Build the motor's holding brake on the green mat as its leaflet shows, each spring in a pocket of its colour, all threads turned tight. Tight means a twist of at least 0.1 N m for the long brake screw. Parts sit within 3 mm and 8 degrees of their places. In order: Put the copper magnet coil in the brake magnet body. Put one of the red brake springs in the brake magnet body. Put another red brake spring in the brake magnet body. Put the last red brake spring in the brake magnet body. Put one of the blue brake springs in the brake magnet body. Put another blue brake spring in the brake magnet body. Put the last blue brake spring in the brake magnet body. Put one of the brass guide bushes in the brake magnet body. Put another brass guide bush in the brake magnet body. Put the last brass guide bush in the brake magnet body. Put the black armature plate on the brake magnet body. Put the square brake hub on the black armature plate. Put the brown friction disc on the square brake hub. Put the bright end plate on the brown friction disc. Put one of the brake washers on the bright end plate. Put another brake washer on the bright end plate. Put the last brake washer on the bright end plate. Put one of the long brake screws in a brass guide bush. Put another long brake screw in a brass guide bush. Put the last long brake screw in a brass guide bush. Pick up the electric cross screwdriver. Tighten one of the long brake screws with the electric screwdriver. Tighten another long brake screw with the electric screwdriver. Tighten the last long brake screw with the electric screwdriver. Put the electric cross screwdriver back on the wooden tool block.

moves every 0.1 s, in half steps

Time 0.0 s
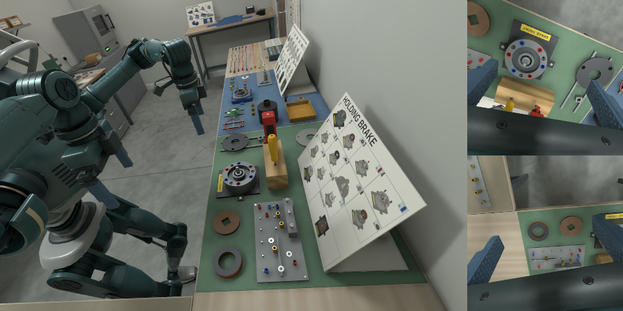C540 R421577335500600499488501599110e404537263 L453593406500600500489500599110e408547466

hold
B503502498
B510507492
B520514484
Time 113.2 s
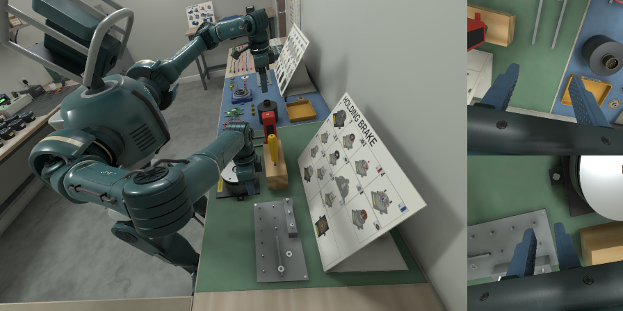C540 R487638368500600499504501600024e458560304 L509595453500600500504500600063e462555511

R540510406
R540510406e465504453
R540512406e467506458
R540510406e469506463
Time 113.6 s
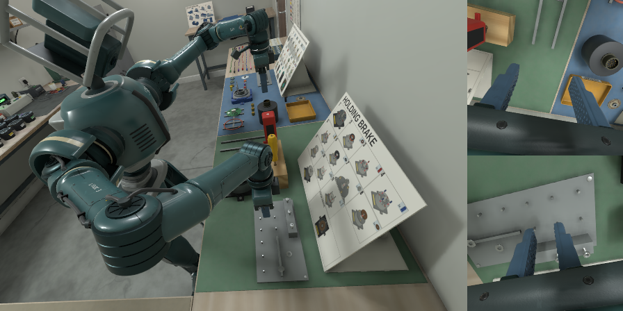C540 R496640347500600500504500600024e451562293 L509595453500600500504500600063e462555511

R537510407
R538510410
R534508423
R527506438
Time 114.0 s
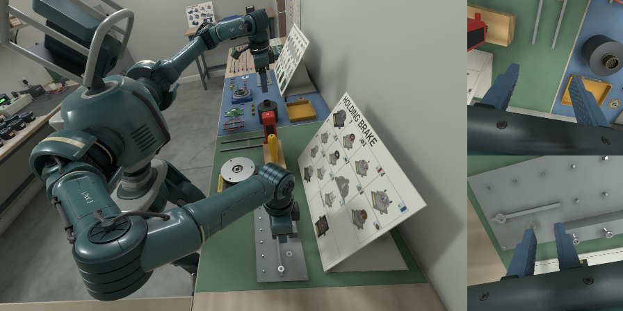C540 R503642330500600500504500600024e445564287 L509595453500600500504500600063e462555511

R518504458
R510504474
R505502489
R502500496
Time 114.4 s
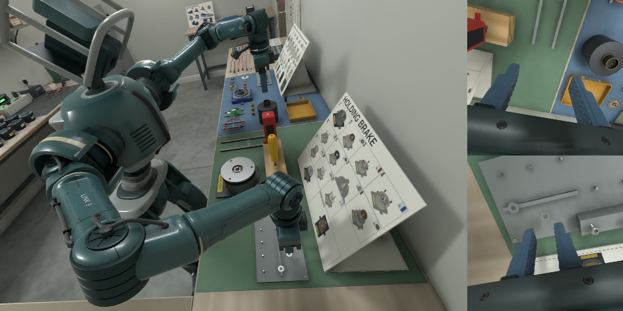C540 R505643324500600500504500600024e444565286 L509595453500600500504500600063e462555511

hold
hold
R500514500
R500532500
R499548502
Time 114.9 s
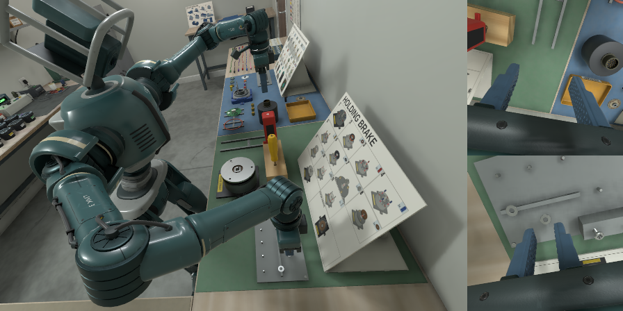C540 R505647324500600499504501600024e445567286 L509595453500600500504500600063e462555511

R499556502
R499546502
R500530500
R500514500
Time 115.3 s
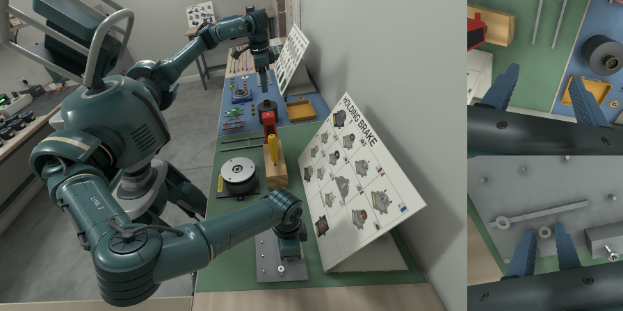C540 R505656324500600499504501600024e446572288 L509595453500600500504500600063e462555511

hold
hold
R500500500500500500488
hold
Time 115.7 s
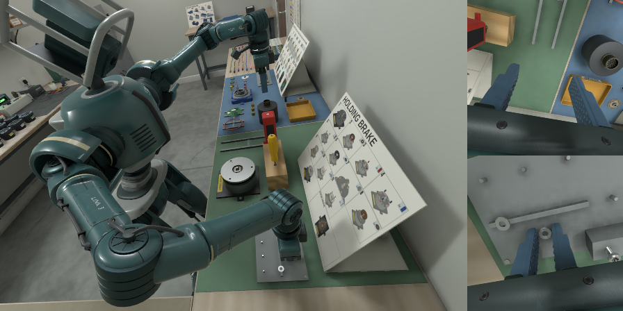C540 R505656324500600499504501600015e446572288 L509595453500600500504500600063e462555511

hold
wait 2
R500494500500500500496
R500488500
R500474500e498480499
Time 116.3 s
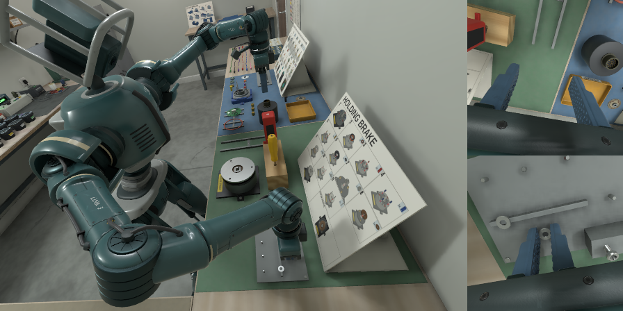C540 R505655324500600499504501600014e446571288 L509595453500600500504500600063e462555511

R498464504 Le497494501
R491458524
R483458550
R476468575
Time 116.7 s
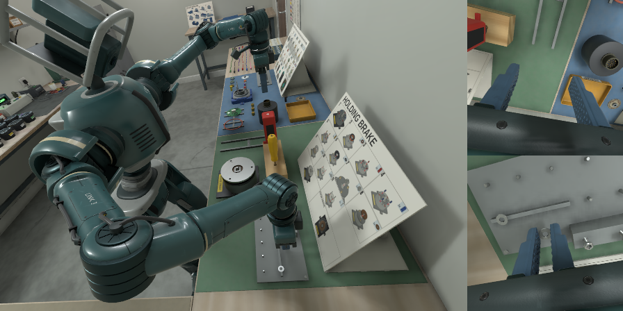C540 R503646329500600499504501600014e446566288 L509595453500600500504500600063e462554511

R472476593
R468482600
R468482600
R467482599
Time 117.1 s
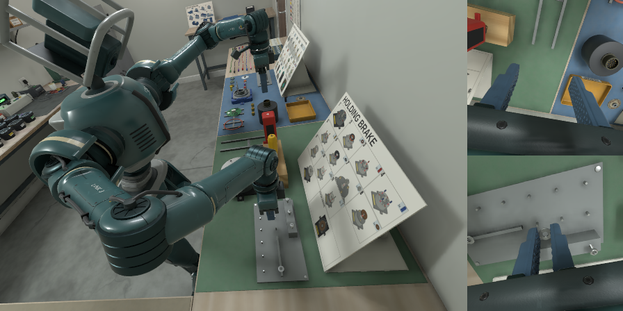C540 R497642350500600499504501600014e452563295 L509595453500600500504500600063e462554511

R467482599e534484549
R468482600e534484554
R468482600e535488561
R469482598e533486566
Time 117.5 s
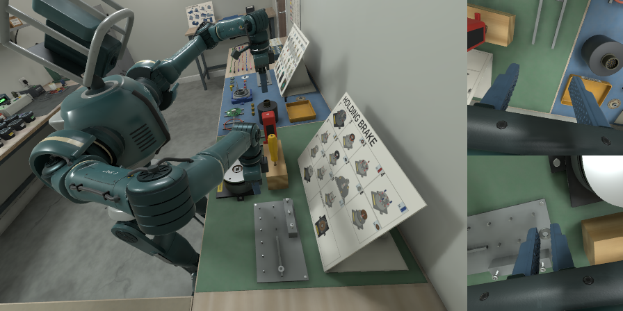C540 R489638372501600499504501600014e460560307 L509595453500600500504500600063e462554511

R469482598
R477482595
R488486587
R509498566
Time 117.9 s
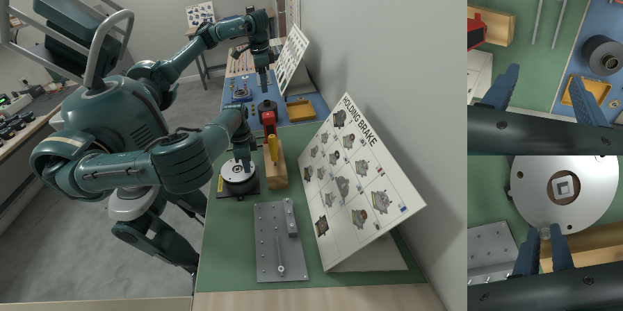C540 R484634392500600499504501600014e465558323 L509595453500600500504500600063e462554511

R526510543
R521518521
R508520506
R502514501
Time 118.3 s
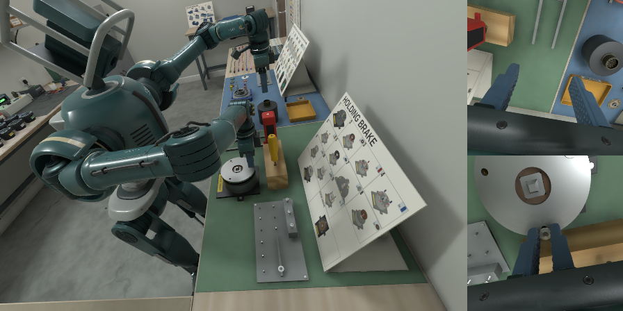C540 R487637398500600499504501600014e467561329 L509595453500600500504500600063e462554511

hold
hold
hold
R499504497
R497508496
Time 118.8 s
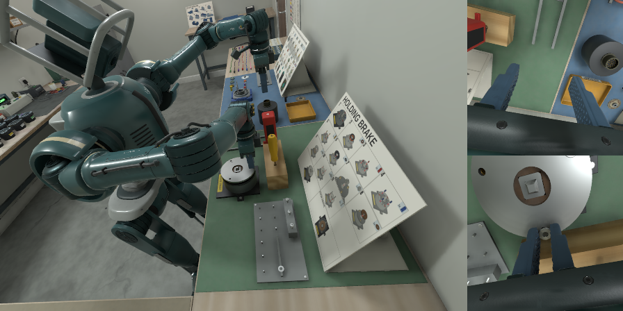C540 R487638399500600499504501600014e467562329 L509595453500600500504500600063e462554511

R498510499
R498508499
R500506500
R500502500500500500510
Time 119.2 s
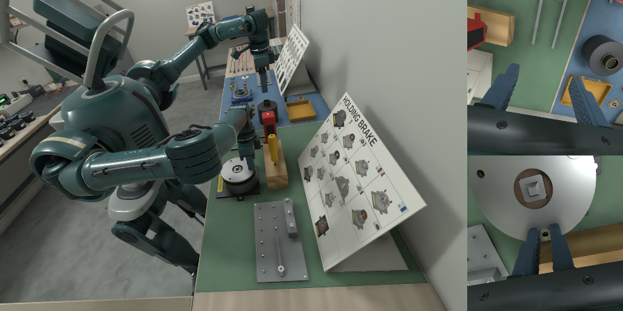C540 R487640398500600499504501600014e468563329 L509595453500600500504500600063e462554511

R500502500500500500507
hold
hold
R500498500
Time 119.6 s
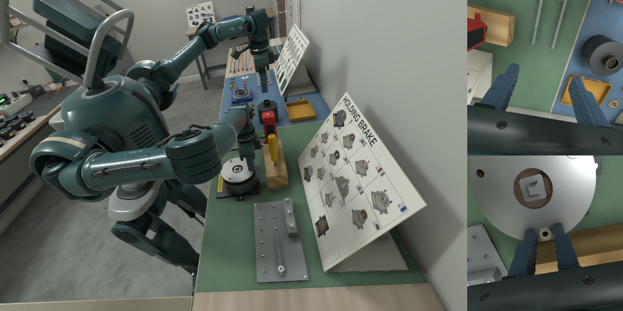C540 R487640398500600499504501600022e468563329 L509595453500600500504500600063e462554511

R500488500
R496476494
R481476475
R468484452
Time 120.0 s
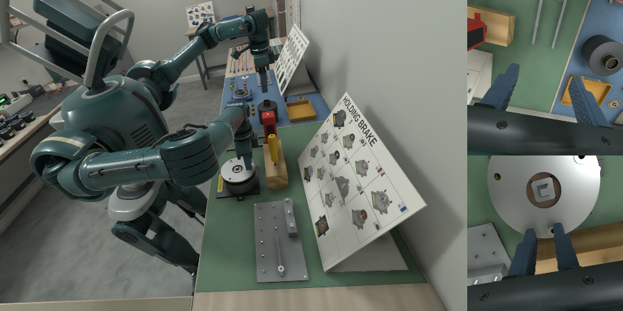C540 R484636394501600499504501600021e467560326 L509595453500600500504500600063e462554511

R482494425
R504502407e469492419
R517508398e465498419
R520508397e462504422
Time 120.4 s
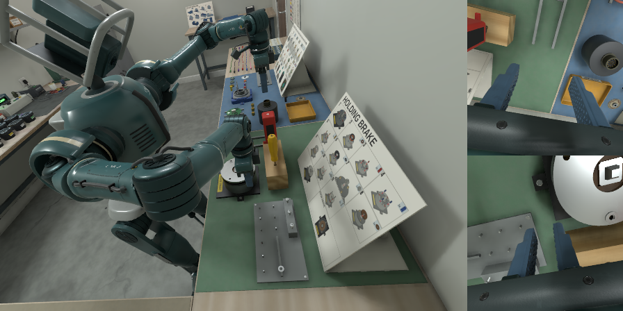C540 R486636374501600499504501600021e461559309 L509595453500600500504500600063e462554511

R521508395e456504424
R521508395e455504432
R522508397e454506438
R522508397e452508442
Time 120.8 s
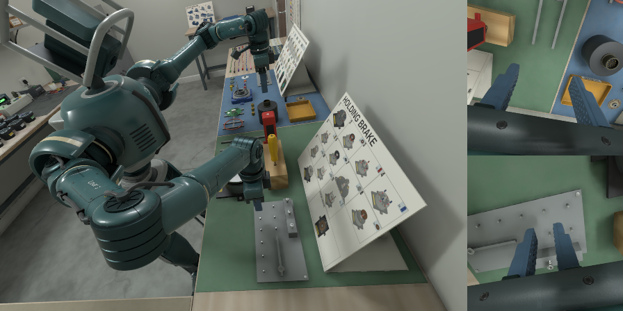C540 R490638351500600500504500600021e451560294 L509595453500600500504500600063e462554511

R523508396e453508449
R521508395500500500500e451506453
R522506397
R520506401
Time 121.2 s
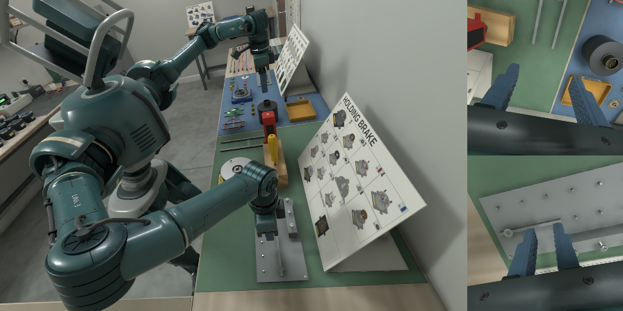C540 R495639331500600500504500600021e441562284 L509595453500600500504500600063e462554511

R517508413
R514506429
R510504451
R507502472
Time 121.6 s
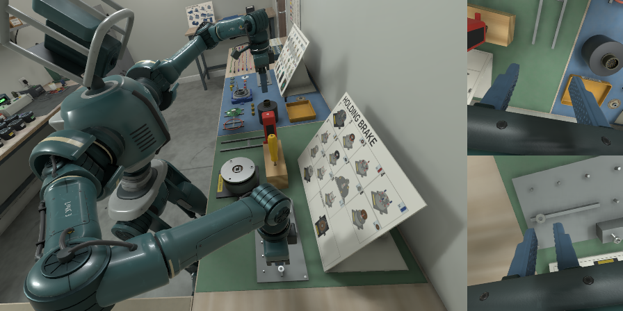C540 R498641315500600500504500600021e436564279 L509595453500600500504500600063e462554511

R504500486
hold
R500500500
hold
R500502500
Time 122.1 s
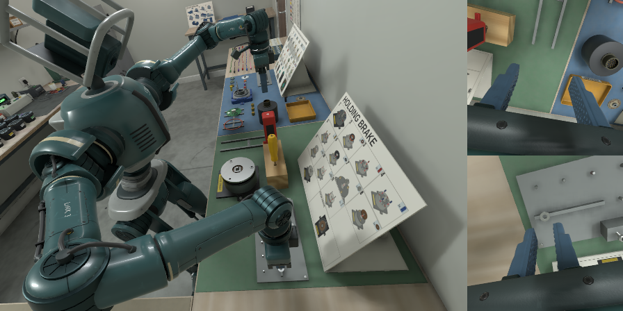C540 R498641314500600500504500600021e435564279 L509595453500600500504500600063e462554511

R500514500
R500530500
R500548500
R498558499e514516509
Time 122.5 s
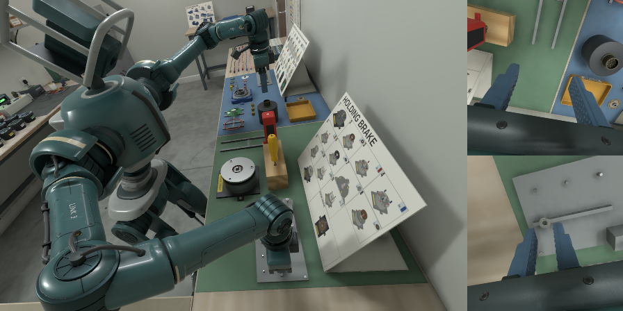C540 R498649314500600500504500600021e436567279 L509595453500600500504500600063e462554511

R498548499498500499500e512510508
R500528500e505512503
R500512500
hold
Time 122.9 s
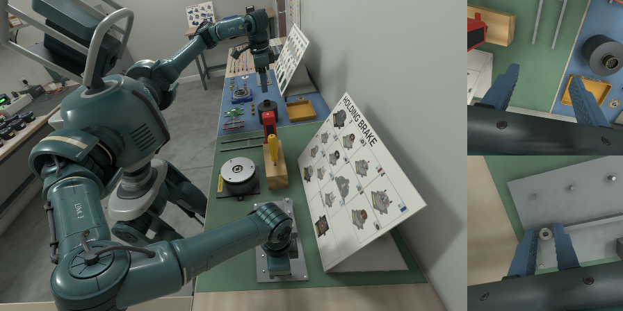C540 R498654314500600499504501600022e438569280 L509595453500600500504500600063e462554511

hold
hold
R500502500500500500490
hold
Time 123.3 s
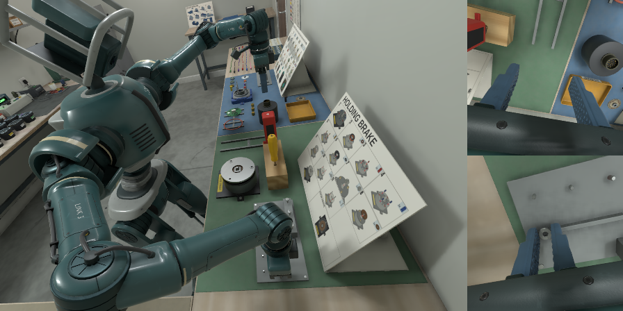C540 R498654314500600499504501600016e438569280 L509595453500600500504500600063e462554511

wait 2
R500500500500500500495
R500496500
R500488500
R502474501
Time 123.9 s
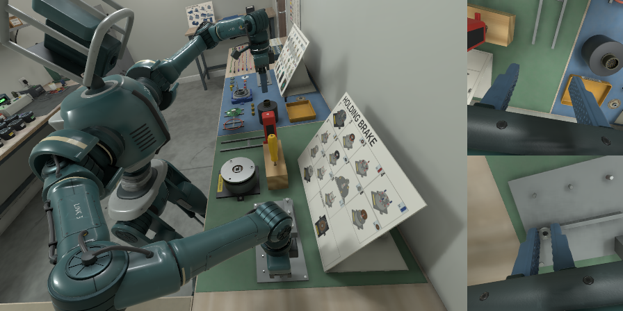C540 R498652314500600499504501600015e437569280 L509595453500600500504500600063e462554511

R500464504
R492460523
R480460546
R470470572
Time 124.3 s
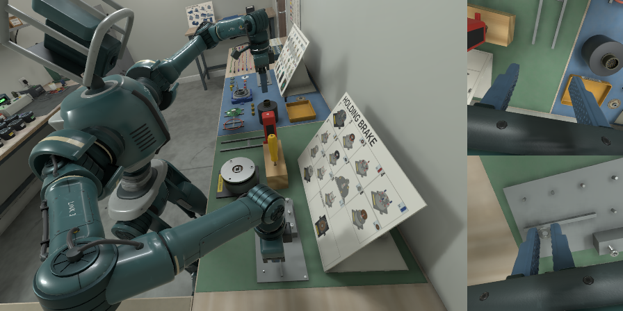C540 R496645319500600499504501600015e437565280 L509595453500600500504500600063e462554511

R465482589e519482516
R462488595e526484521
R460486594e528484524
R460486594
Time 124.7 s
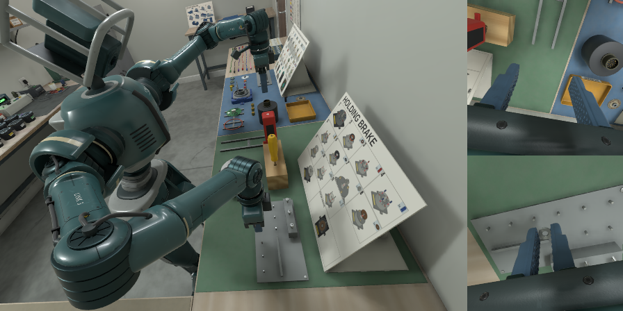C540 R487641341501600499504501600015e442562285 L509595453500600500504500600063e462554511

R462486595
R462488595502500501500
R462488595
R463488593e544486556
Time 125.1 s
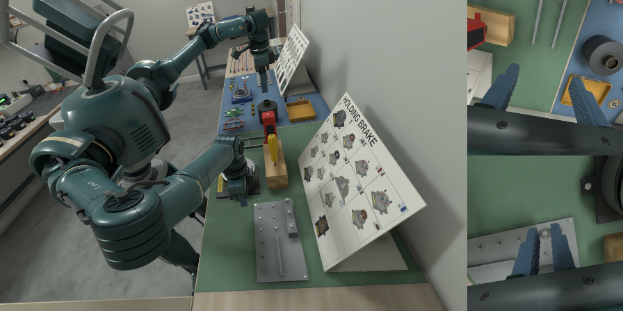C540 R478638362501600499504501600015e451560294 L509595453500600500504500600063e462554511

R461486592
R461486592
R465488589
R470496577
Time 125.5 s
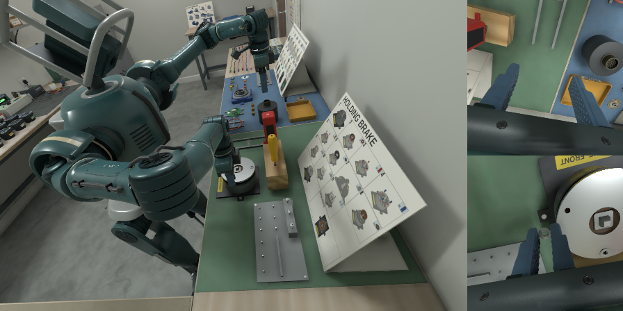C540 R471636379501600499504501600015e460558309 L509595453500600500504500600063e462554511

R476504560
R486512533
R495516511
R500512500
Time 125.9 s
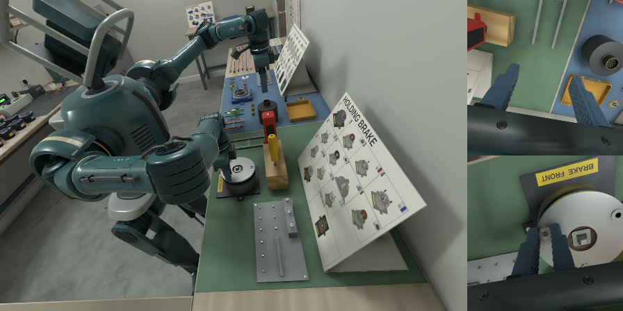C540 R467638388501600499504501600015e464559317 L509595453500600500504500600063e462554511

R500504500
hold
R500500500499500502500
hold
hold
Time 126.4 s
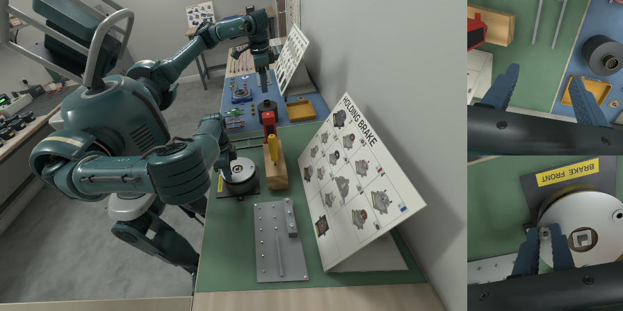C540 R468638388500600499504501600015e464560317 L509595453500600500504500600063e462554511

R500504500
R501508498
R501508498
R502506501
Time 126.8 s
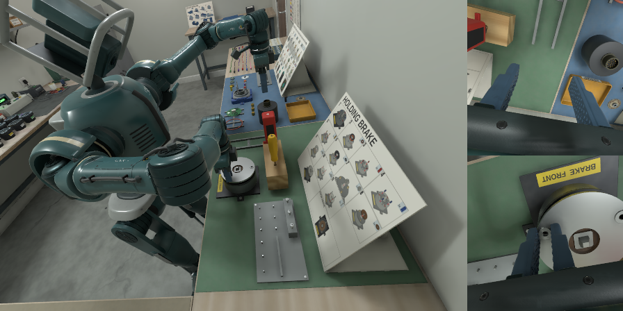C540 R468640387500600499504501600015e464560317 L509595453500600500504500600063e462554511

R502506501
R500504500500500500510
R500500500500500500506
hold
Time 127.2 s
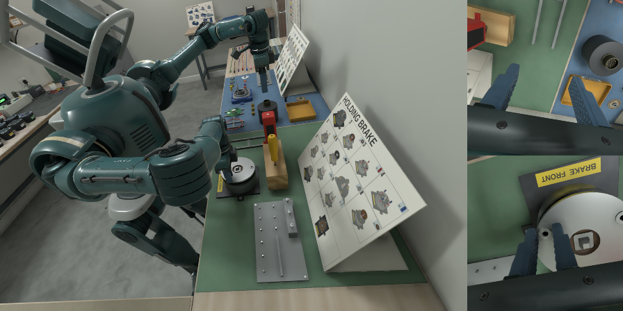C540 R468640388500600499504501600021e464561317 L509595453500600500504500600063e462554511

hold
R500498500
R499486497
R502474492e493480488
R506478469e484480468
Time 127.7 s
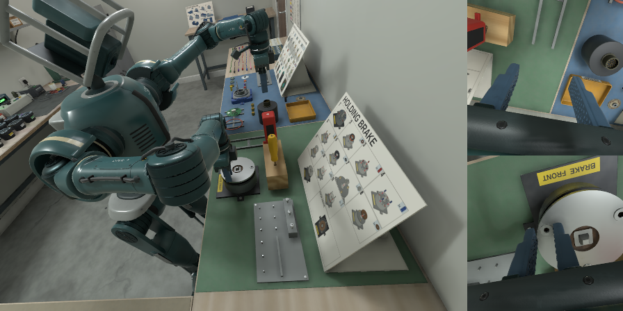C540 R468637387500600499504501600021e463559316 L509595453500600500504500600063e462554511

R517490446e476490449
R547502443e477504450
R580510452501500498500e486510469
R596514455
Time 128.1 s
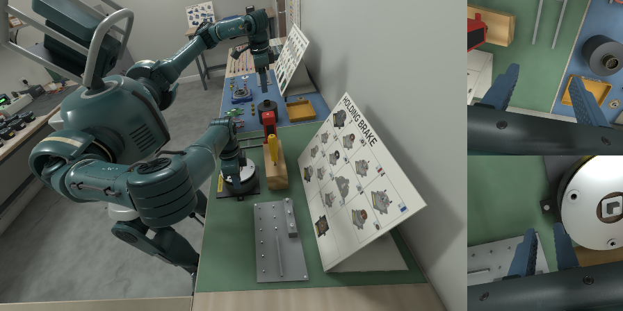C540 R478637376500600500504500600021e459559307 L509595453500600500504500600063e462554511

R600514457
R600512457
R599512458
R586512463
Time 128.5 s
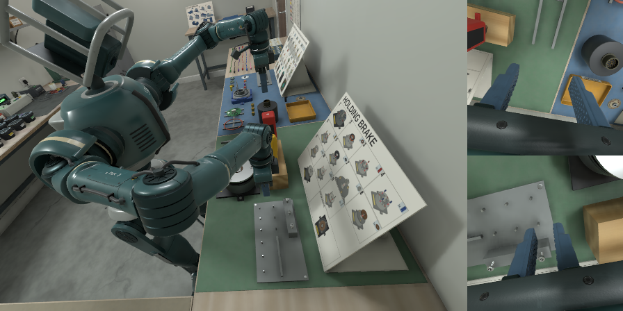C540 R497639368500600500504500600021e460563306 L509595453500600500504500600063e462554511

R571510472
R549506481
R530502488
hold
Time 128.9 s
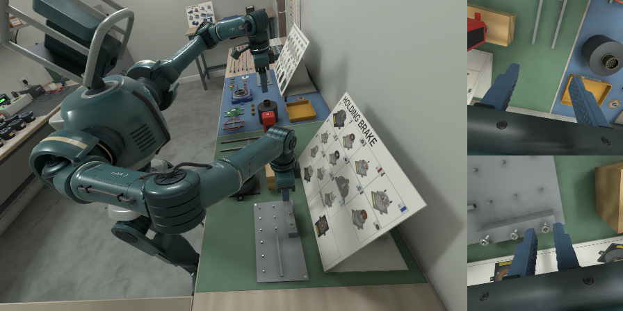C540 R511641362500600500504500600021e461566309 L509595453500600500504500600063e462554511

R503500499
R500500500
hold
R500502500
R502512501
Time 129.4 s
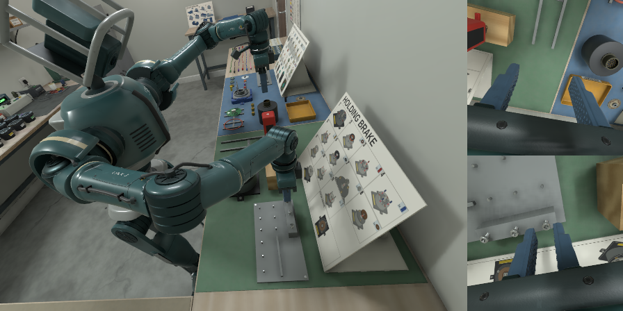C540 R511641362500600500504500600021e461566309 L509595453500600500504500600063e462554511

R501522503498500499500
R501526503
R502522501
R500512500
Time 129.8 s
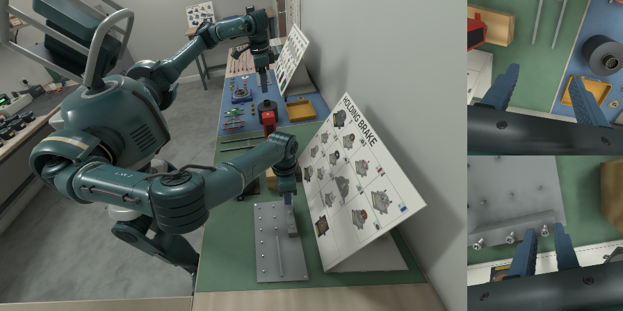C540 R512646362501600499504501600021e462569310 L509595453500600500504500600063e462554511

hold
hold
R500500500
R500500500500500500479
hold
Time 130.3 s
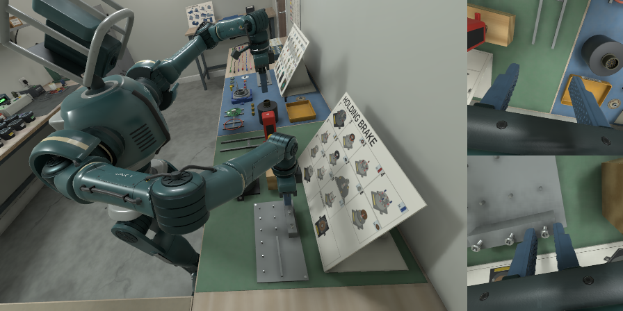C540 R511646362501600499504501600021e462569310 L509595453500600500504500600063e462554511

hold
hold
R500498500
R500490500
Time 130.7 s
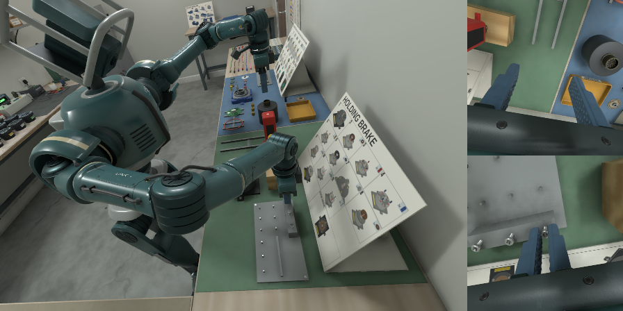C540 R511646362501600499504501600010e462569310 L509595453500600500504500600063e462554511

R500480500
R500460500e498474499
R498444499e495466496
R487432500e490460489
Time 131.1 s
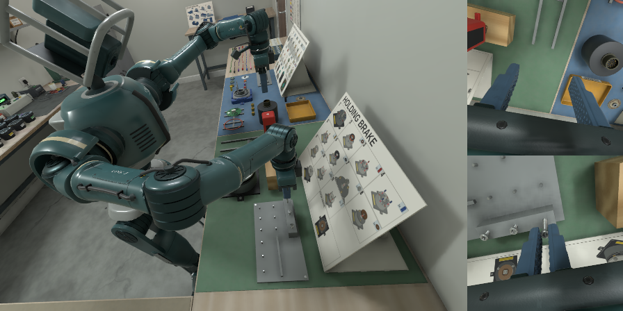C540 R511638362501600499504501600010e461564309 L509595453500600500504500600063e462554511

R471434502
R441454508
R417478521
R416490547501500503500
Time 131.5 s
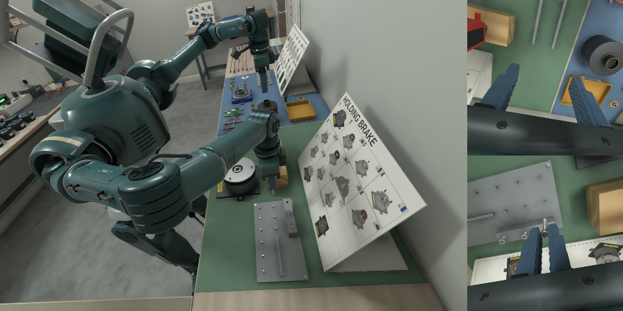C540 R499628364501600499504501600010e457557304 L509595453500600500504500600063e462554511

R428494572
R440496589e524484551
R446496592
R448494592
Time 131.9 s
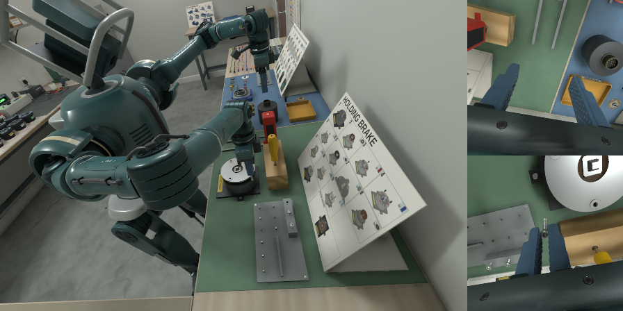C540 R486627381500600499504501600010e461554313 L509595453500600500504500600063e462554511

R448494592
R448496592
R449496589
R455498576499500502500
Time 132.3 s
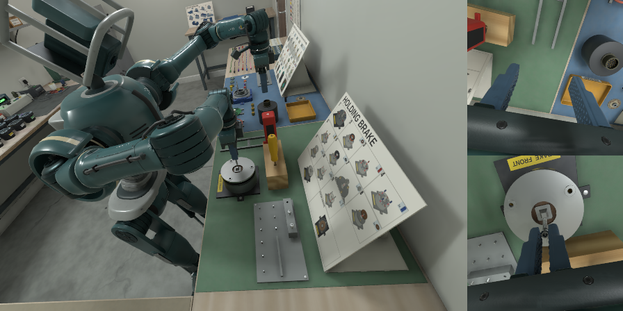C540 R474626401500600499504501600010e466553329 L509595453500600500504500600063e462554511

R465502561
R480512537
R493516514e501502516
R499512502
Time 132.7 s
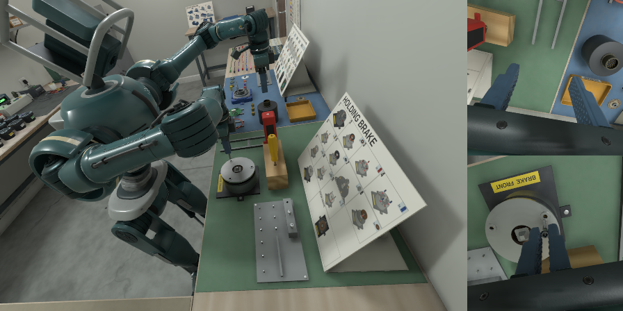C540 R469627410500600498504502600010e467554338 L509595453500600500504500600063e462554511

hold
hold
hold
R498504499501500498500
R497510501
